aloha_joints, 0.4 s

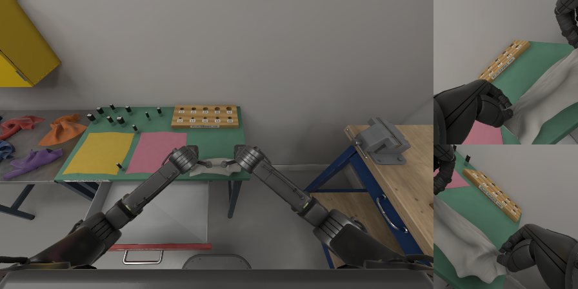R joints 23 23 -47 102 2 -73 50, 516 -87 891, 6 1 -100, 100 1 6, 0, tips 14 33 104, 18 46 106, 3 44 105, -11 39 103, -23 40 92. L joints 21 22 -45 102 1 -74 49, 514 92 890, 6 0 -100, -100 -1 -6, 1, tips 13 -37 102, 18 -49 105, 4 -52 104, -11 -46 102, -23 -49 92. Torso joints 833. Base. Head 0 52. Camera 129 0 1496, 61 0 -79, 0 -100 0
[0.373, 0.385, -0.784, 1.787, 0.017, -1.288, 0.853, 0.01, 0.013, -0.037, 0.102, 0.018, -0.049, 0.105, 0.004, -0.052, 0.104, -0.011, -0.046, 0.102, -0.023, -0.049, 0.092, 0.400, 0.397, -0.814, 1.781, 0.040, -1.275, 0.868, 0.00, 0.014, 0.033, 0.104, 0.018, 0.046, 0.106, 0.003, 0.044, 0.105, -0.011, 0.039, 0.103, -0.023, 0.040, 0.092, 0.833, 0.000, 0.000, 0.000, 0.000, 0.908]

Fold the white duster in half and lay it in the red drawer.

[0.403, 0.359, -0.789, 1.675, 0.029, -1.222, 0.842, 0.00, 0.014, -0.044, 0.099, 0.017, -0.040, 0.102, 0.004, -0.053, 0.104, -0.011, -0.046, 0.102, -0.024, -0.049, 0.092, 0.437, 0.376, -0.831, 1.667, 0.062, -1.211, 0.865, 0.00, 0.015, 0.046, 0.099, 0.017, 0.036, 0.102, 0.004, 0.041, 0.104, -0.011, 0.039, 0.103, -0.023, 0.040, 0.092, 0.833, 0.000, 0.000, 0.000, -0.002, 0.908]
